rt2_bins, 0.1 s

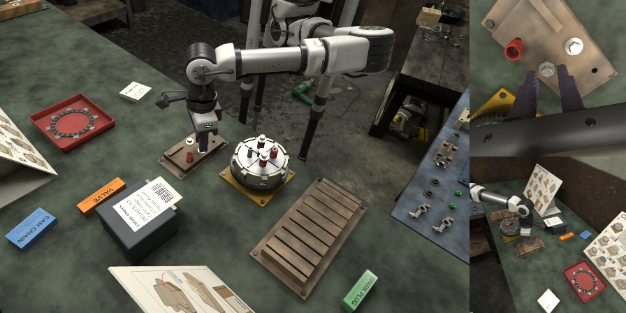R 697 -89 48, 0 0 -100, -76 -65 0, 24. Base. Camera 1192 152 610, -64 -20 -74, -36 93 7

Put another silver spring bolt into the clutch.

0 128 128 123 128 128 126 254 128 128 128
